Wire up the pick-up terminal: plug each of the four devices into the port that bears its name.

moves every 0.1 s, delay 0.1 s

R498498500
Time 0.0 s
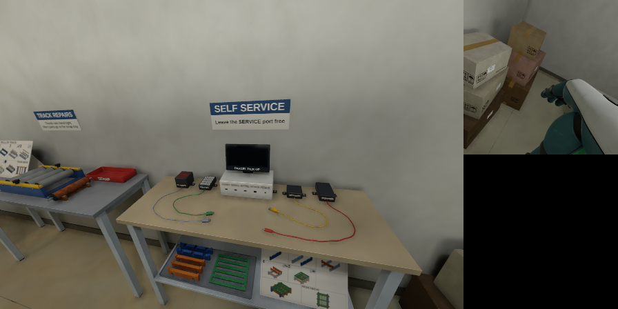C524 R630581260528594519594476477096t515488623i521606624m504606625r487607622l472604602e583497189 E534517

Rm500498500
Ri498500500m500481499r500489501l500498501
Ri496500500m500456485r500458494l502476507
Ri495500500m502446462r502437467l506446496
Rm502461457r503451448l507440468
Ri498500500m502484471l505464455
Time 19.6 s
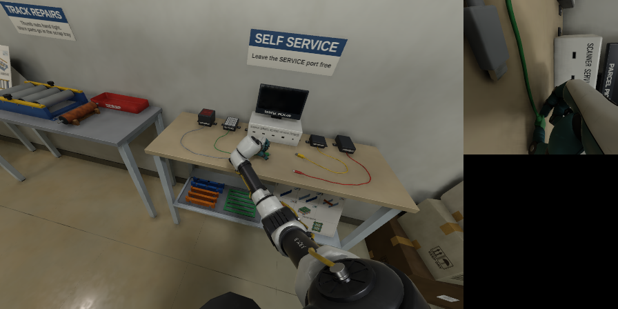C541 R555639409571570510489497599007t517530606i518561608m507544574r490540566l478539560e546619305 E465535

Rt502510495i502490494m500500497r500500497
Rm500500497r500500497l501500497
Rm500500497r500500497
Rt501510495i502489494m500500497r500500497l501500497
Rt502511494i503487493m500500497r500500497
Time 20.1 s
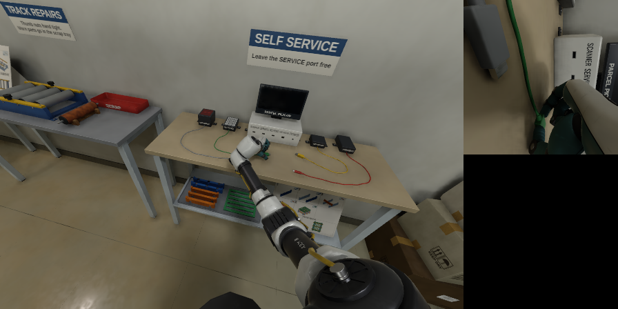C541 R555639409571570510489497599006t517532606i518561608m507544570r490540562l479539556e546619305 E465535

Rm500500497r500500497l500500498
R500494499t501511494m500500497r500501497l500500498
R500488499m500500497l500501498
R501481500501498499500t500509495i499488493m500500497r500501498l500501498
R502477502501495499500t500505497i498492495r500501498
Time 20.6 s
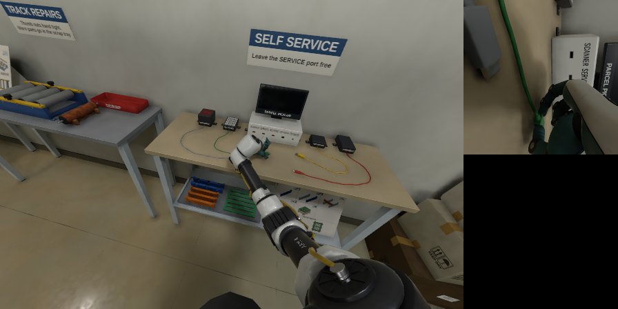C541 R555637409571570510488497599005t518532606i521560608m507544565r490541558l479540553e546619305 E465535

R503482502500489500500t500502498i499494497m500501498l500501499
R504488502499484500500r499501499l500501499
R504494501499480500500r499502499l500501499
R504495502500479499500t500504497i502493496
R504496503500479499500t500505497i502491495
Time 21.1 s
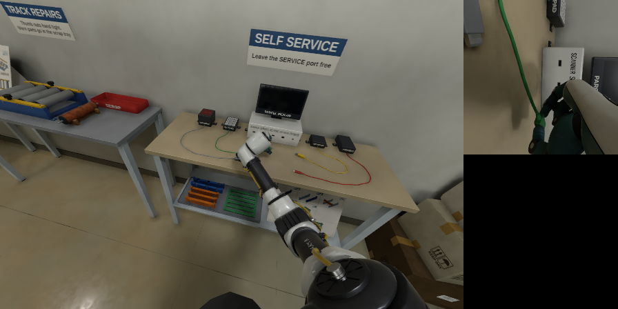C541 R556631411567569526466498594006t518532606i518561608m507545563r490543556l478541551e556618304 E465535

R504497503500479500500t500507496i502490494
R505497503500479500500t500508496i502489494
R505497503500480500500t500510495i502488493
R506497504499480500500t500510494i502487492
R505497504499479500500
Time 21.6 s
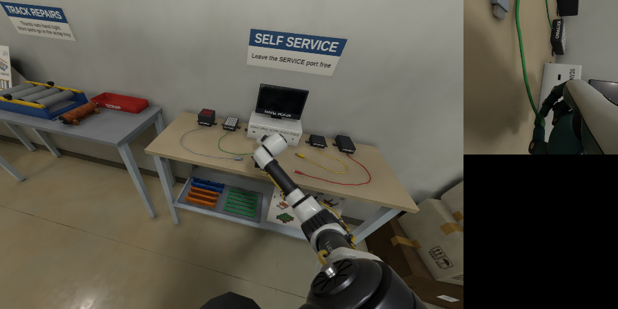C541 R558631414555569548436498577006t517532606i519561608m507545563r490543556l478542551e573614301 E465535

R506497504500479500500
R506497504500479500500
R506496504499480500500
R506497504499479500500
R505498504499479500500
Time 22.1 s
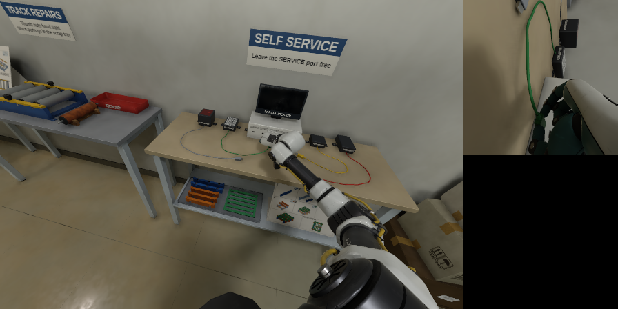C541 R560630417536569563413500550006t518532606i518561608m507545563r490543556l478542551e588602300 E465535

R505497504500480500500
R506497508500483501500
R507497512500488501500
R505498515500493500500t500509495i502488493
R503499514t500505497i502491496
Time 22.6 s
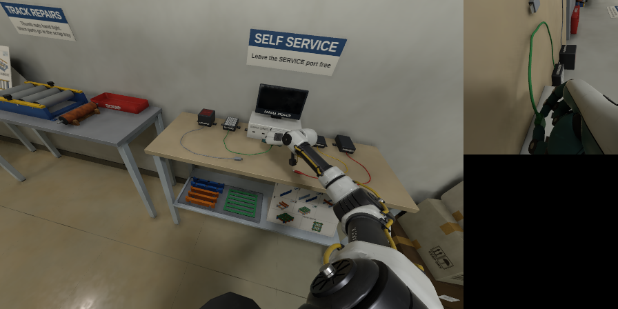C541 R563630423517569570403500524006t518532606i518561608m507545563r490543556l478542551e590594305 E465535

R501500508499499500500t499502498i501494497
hold
R500498498500500500500
R500497498
hold
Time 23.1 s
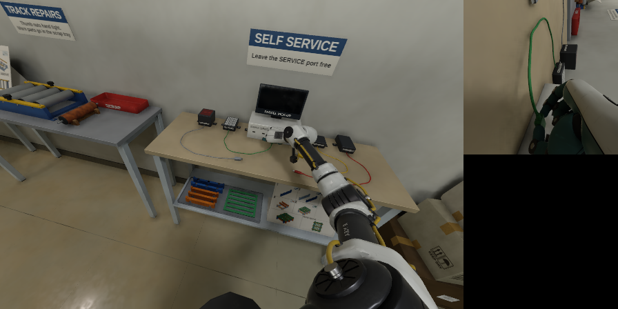C541 R563631426516570570403500522006t517532606i518561608m507545563r490543556l478542551e584595309 E465535

R500497499
R500496501
R501495504
R501494506
R501495506
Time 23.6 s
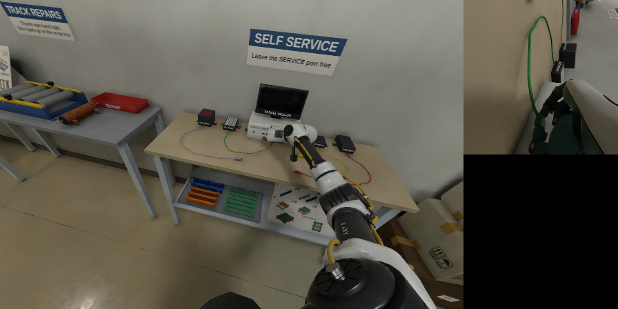C541 R564630428516569570403500523006t517532606i518561608m507545563r490543556l478542551e582595310 E465535

R501496504
R501497502
hold
hold
hold
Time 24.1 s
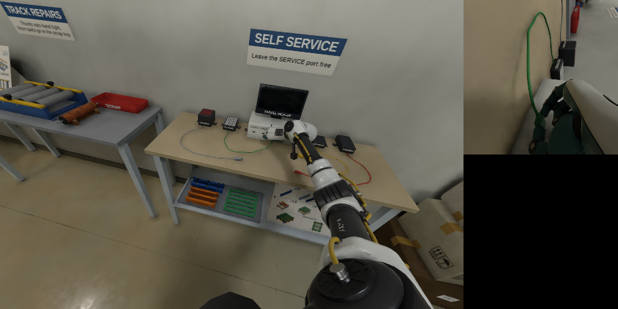C541 R564629430516570570403500523006t517532606i518561608m507545563r490543556l478542551e579595312 E465535

hold
hold
R499496497
R499495497
hold
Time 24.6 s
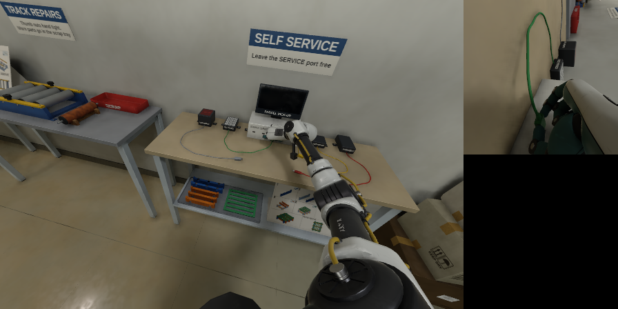C541 R564629429516570570403500523006t517532606i518561608m507545563r490543556l478542551e579595312 E465535

R500497497
hold
hold
R500498498
R500500497
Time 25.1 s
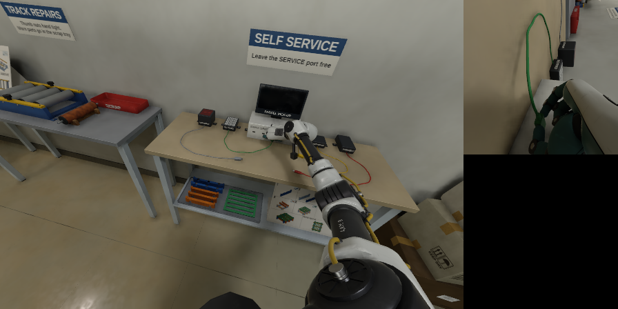C541 R564629429516570570403500523006t517532606i518561608m507545563r490543556l478542551e580595312 E465535

R500500498
R500499500
hold
hold
hold
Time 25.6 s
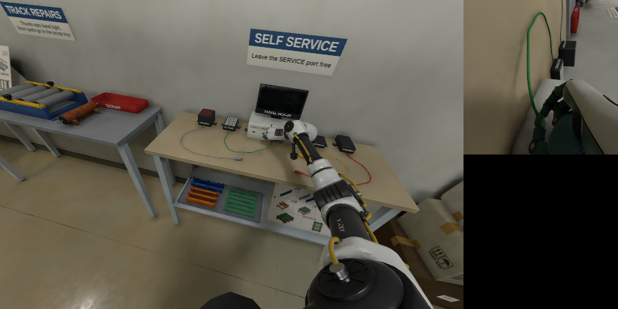C541 R564629430516570570403500523006t517532606i518561608m507545563r490543556l478542551e579595312 E465535

R500497500
R501497502t498502498i501493496
R501497504
R501498504
R501497504
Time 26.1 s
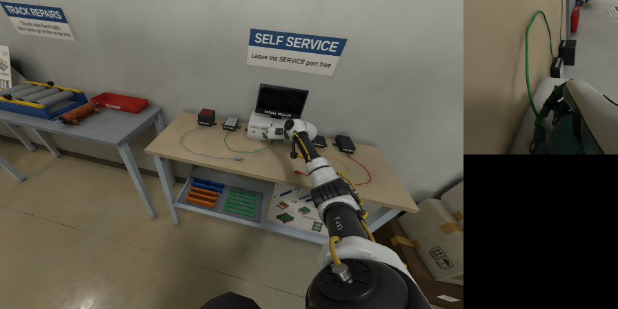C541 R565629431516570570403500523006t516532606i518561608m507545563r490543556l478542551e577595314 E465535

R501497502
R500497501t500504498i502492496
Rt499505497i502491495
R500498500t499507497i502489495
Rt500508496i502488494
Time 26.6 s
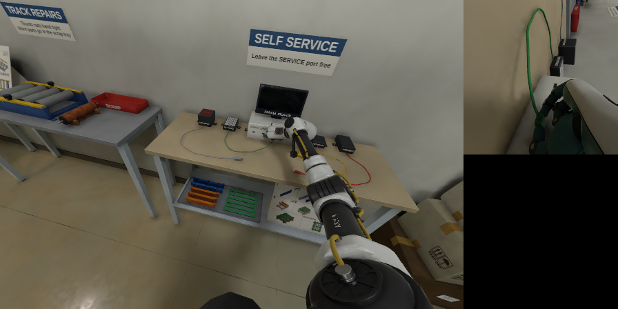C541 R565629433516570570403500523006t517532606i519561607m507545563r490543556l478542551e574594316 E465535

Rt500509495i502487493
R500498500t500515492i503483489
R501498501t500516491i503482488
R502498502
R502499503
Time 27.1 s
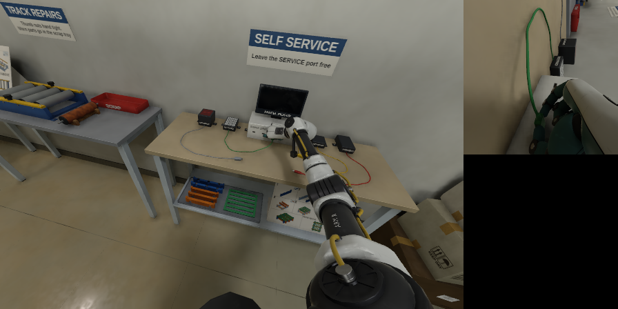C541 R565629433516570570403500523006t517532606i519561607m507545563r490543556l478542551e574594316 E465535

R503499505
R503499506
R503499506
R503499505
hold
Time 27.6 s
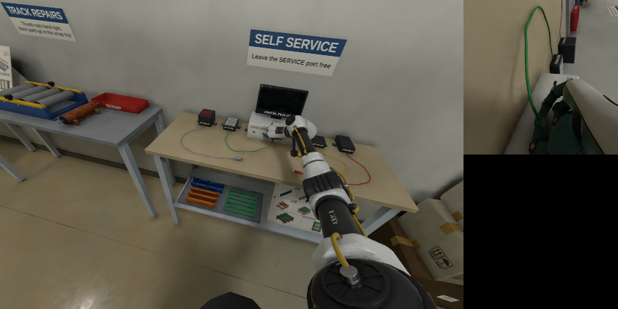C541 R566629435516570570402500522006t517532606i520561607m507545563r490543556l478542551e571592319 E465535

hold
R500497500t500513495i501486493
R496496497t500504498i500495498
R496495497t500499500i501501500
R496495496t500497500i501503500
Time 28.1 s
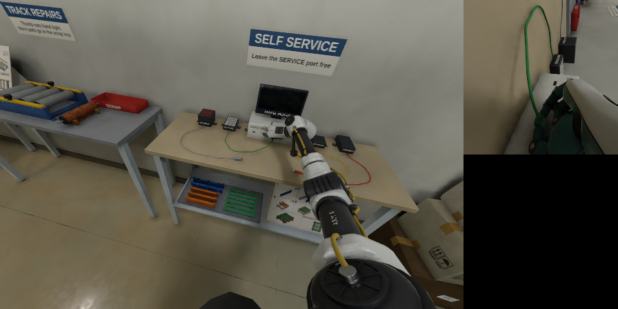C541 R565629434516569570403500523006t518532607i518561607m507545563r490543556l478542551e572593318 E465535

R496491495t499495501i500504500
R497487492t499497500i500503500
R497482485t499499499
R496482477t500500499i500501500m500499503r500498502l500499502
R495484475i499501500m500499507r500499504l500499503
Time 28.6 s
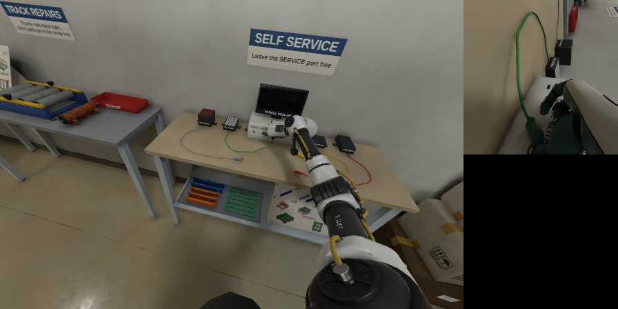C541 R564625430516569570403500523013t517527606i519565607m507545563r490543556l478542551e577594314 E465535

R495488478i499501501m500498507r501497505l501497504
R496493487m500500506r500499506l501499505
Ri499501500m500500505r500500504
Rr500501503l500501503
Rr500500502l500500502
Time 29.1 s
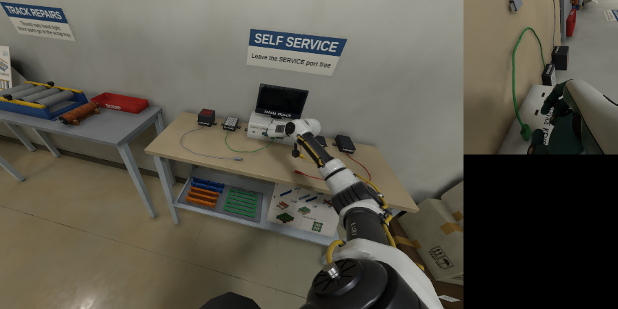C541 R562621424516569570403500523013t517527606i518566608m507543573r490541563l478539557e588591308 E465535

Rr500500502
R497498496500502500500t500498500i500502500
R492499494500506500500r500500501l501500501
R485500491500511500500
R479501488501515500500
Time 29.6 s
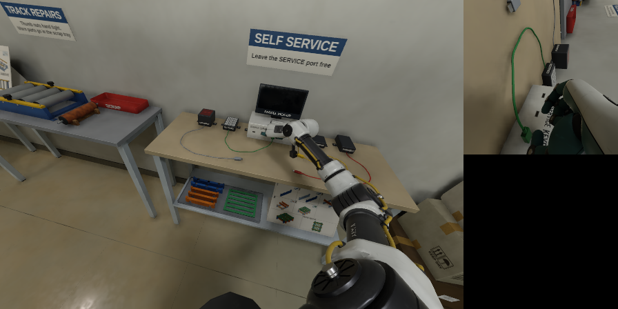C541 R560622423520570569404500528015t517525606i517568607m507543574r490541566l479539559e589592307 E465535

R474501486501518500500
R472501485501520500500
R473500486501521500500
R474500486501521500500
R474500486501521500500
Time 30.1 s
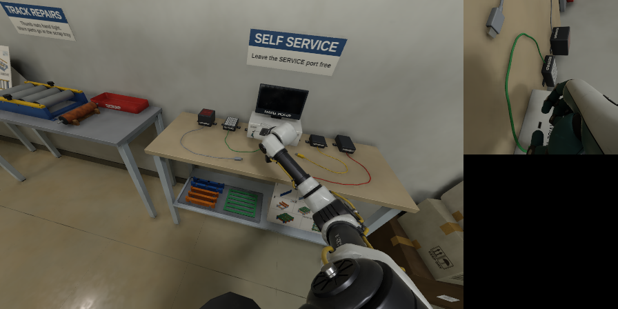C541 R549623417540569560417499556016t517525606i517568607m507543574r490541566l479539560e580606304 E465535

R473500487501520500500
R474501487501520500500
R474501487501520500500
R474501486501521500500
R474500487500521500500
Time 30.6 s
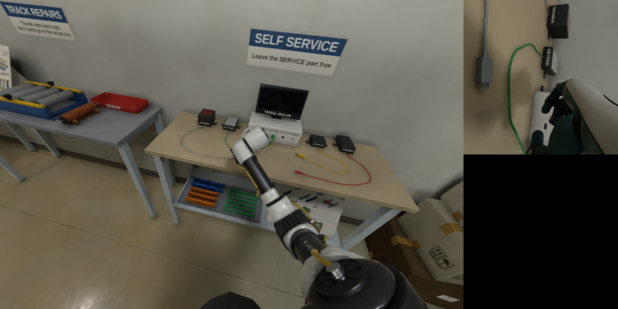C541 R537624410557569544441498580016t517525606i517568607m507543574r490541566l479539560e555619303 E465535

R474501487500521499500
R474501487500520499500
R474501487501520499500
R475501487501520500500
R475501487501520500500
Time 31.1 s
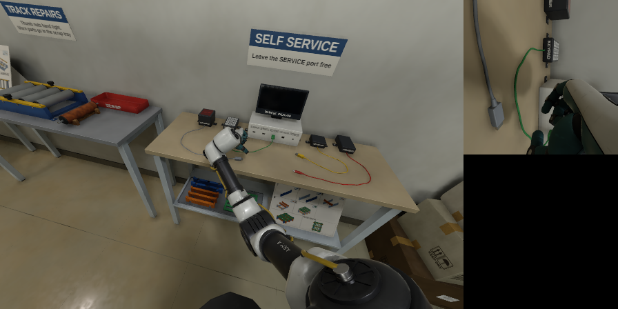C541 R525626403569569522472497596016t517525606i517568607m507543574r490541566l479539560e530621303 E465535

R475501487500520500500
R478500489500518500500
R482499491500514500500
R489499493501509500500
hold
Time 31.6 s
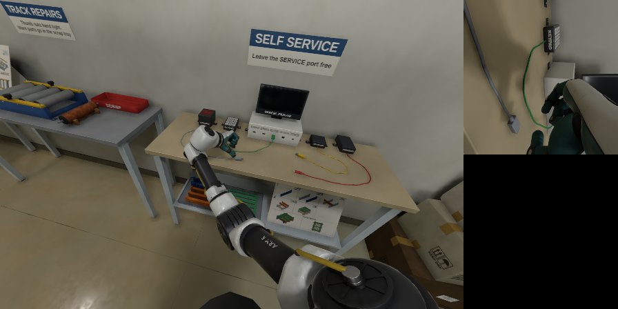C541 R515627398572570502501497600016t517525606i517568607m507543574r490541566l479539560e514615304 E465535

R499498498
hold
hold
hold
hold
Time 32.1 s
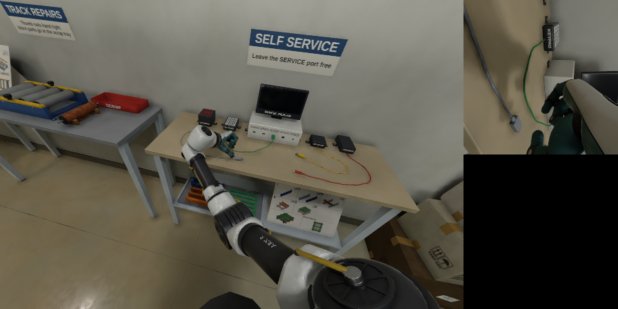C541 R514627397572570501503496600016t517525606i517568607m507543574r490541566l479539560e512614304 E465535

R500499499
hold
hold
hold
R504504499
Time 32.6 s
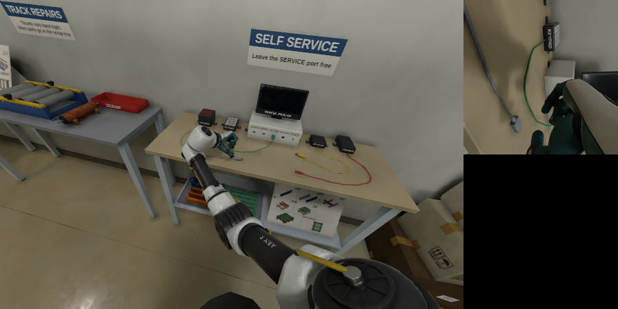C541 R514627397572570501502496600016t517525606i517568607m507543574r490541566l479539560e512614304 E465535

R509511499
R513519498
R514521498
R510520498500499500500
R505515499
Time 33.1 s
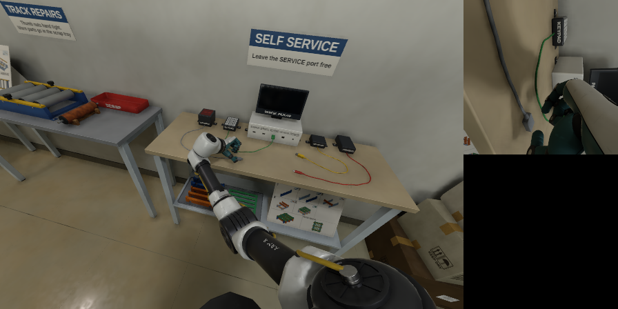C541 R519635397572570501502496600016t517525606i517568607m507543574r490541566l479539560e516617302 E465535

R501510499
R500506499
hold
R499500499
hold
